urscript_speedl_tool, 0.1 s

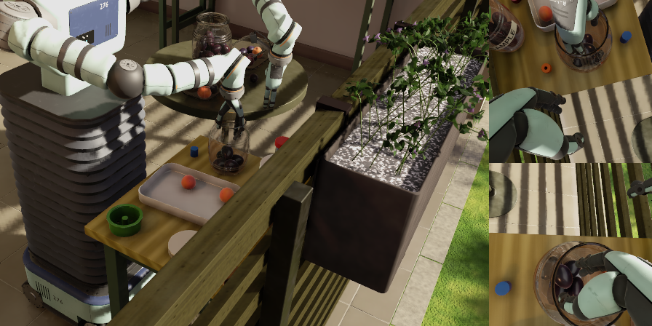R -11 801 1303, -57 82 -8, 78 58 23, 47, tips 15 41 101, 19 101 98, 4 100 104. L 124 720 1414, -6 68 73, -2 -73 68, 50, tips 13 -38 102, 19 -101 98, 3 -99 104. Base. Camera 939, 4 58 82, 100 -8 0

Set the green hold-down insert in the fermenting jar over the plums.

speedl(in_tool([0.007, -0.082, -0.084, 0.37, 0.04, -0.05]), a=5) # right
rq_move(107) # right
set_thumb([0.006, 0.006, -0.017]) # right
set_index([0.000, 0.000, 0.000]) # right
set_middle([0.000, 0.000, 0.000]) # right
speedl(in_tool([0.000, 0.000, 0.000, 0.00, 0.00, 0.00]), a=5) # left
rq_move(96) # left
set_thumb([0.000, 0.000, 0.000]) # left
set_index([0.000, 0.000, 0.000]) # left
set_middle([0.000, 0.000, 0.000]) # left
set_base([0.000, 0.000, 0.00])
